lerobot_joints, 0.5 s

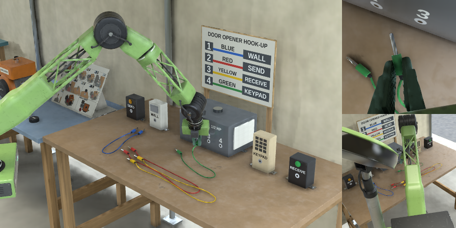R joints 4 48 94 40 37 -103, 960 26 850, 16 37 -91, 92 -40 0, 12. Torso joints 593. Base. Camera 386 -2067 1880, 20 90 -38, 98 -22 -2
{"j1.pos": 4.2, "j2.pos": 47.7, "j3.pos": 94.0, "j4.pos": 39.6, "j5.pos": 36.8, "j6.pos": -102.6, "grip.pos": 11, "t1.pos": 593.4, "forward.pos": 0.0, "left.pos": 0.0, "turn_left.pos": 0.0}

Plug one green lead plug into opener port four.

{"j1.pos": 5.3, "j2.pos": 47.8, "j3.pos": 95.9, "j4.pos": 47.0, "j5.pos": 22.8, "j6.pos": -82.1, "grip.pos": 0, "t1.pos": 593.4, "forward.pos": 0.0, "left.pos": 0.0, "turn_left.pos": 0.0}
